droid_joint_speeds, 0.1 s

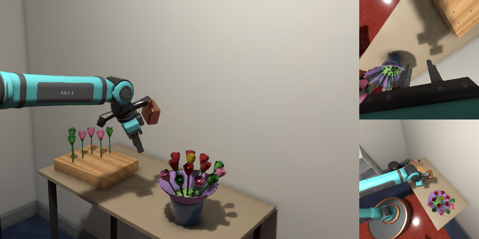R joints 21 -15 114 -3 58 26, 546 -198 221, 35 -18 -92, 70 70 13, 39. Base. Camera -539 -761 735, 88 34 -32, 38 -92 6

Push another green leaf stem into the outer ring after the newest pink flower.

[-0.46, 0.23, -0.18, -0.20, 0.09, 0.44, 0.64, 0.000, 0.000, 0.00]
